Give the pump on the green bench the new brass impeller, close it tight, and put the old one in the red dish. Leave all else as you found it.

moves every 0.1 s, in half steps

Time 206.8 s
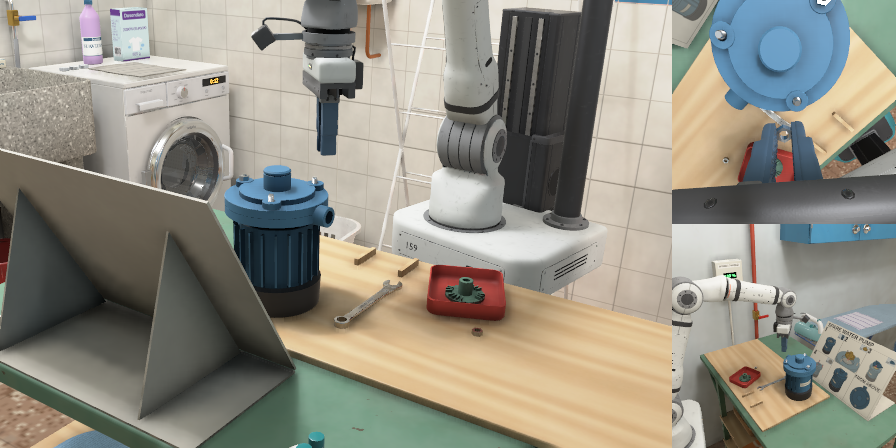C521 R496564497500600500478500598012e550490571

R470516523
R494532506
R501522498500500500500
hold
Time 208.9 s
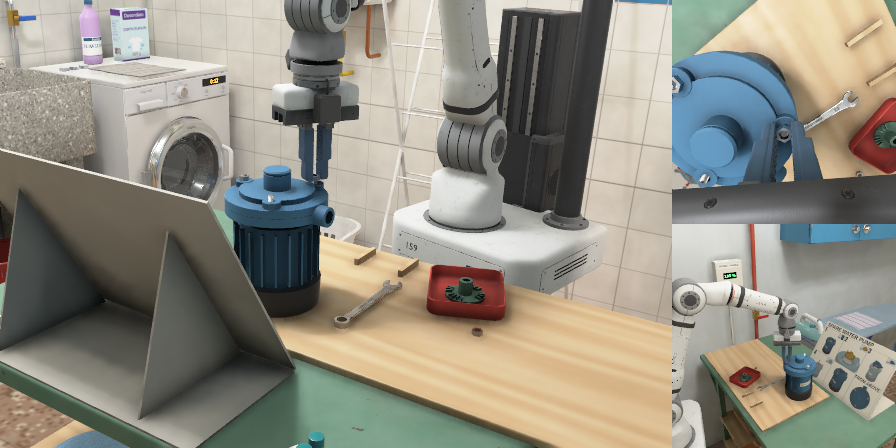C521 R493576498500600500593500536012e547491570

R501500498500626500500
R499500497500626500500
R499500497500626500500
R499500497500626500500
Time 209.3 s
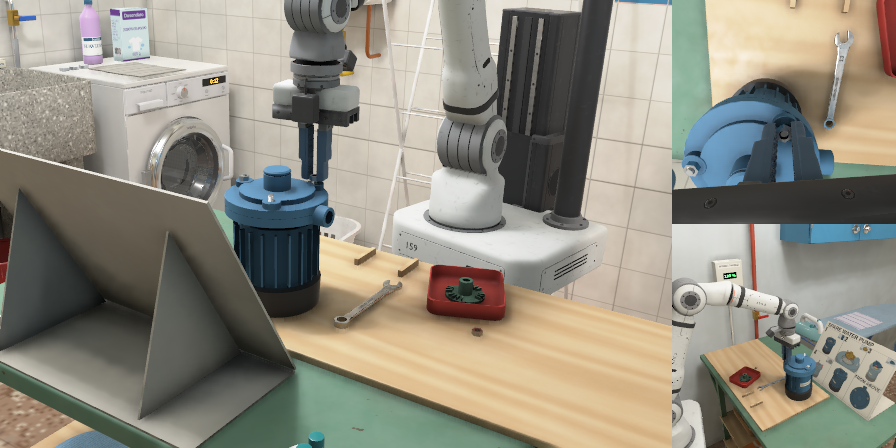C521 R493576498500600500587500451012e547491569

R498500499500626500500
R498500499500626500500
R498500499499626502500
R498500499499626502500
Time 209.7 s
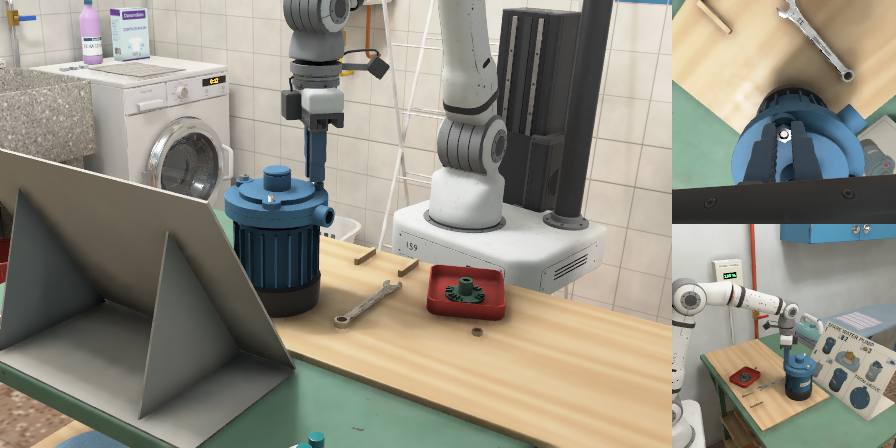C521 R493576498500600500519500402012e547491569

R498500499500626500500
R498500499500624500500
R498500499500624500500
R500500500502624501500
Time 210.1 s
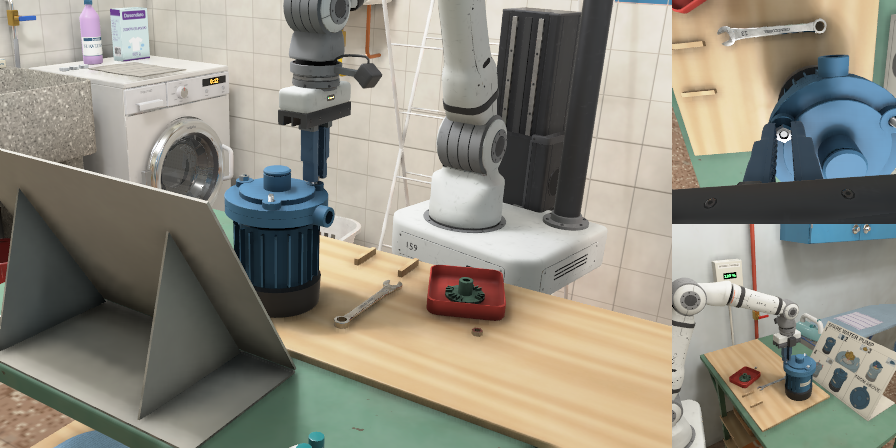C521 R493576498500600500446500416012e547491570

R500500500502626501500
R500500500500626500500
R500500500500626500500
R500500500500616500500
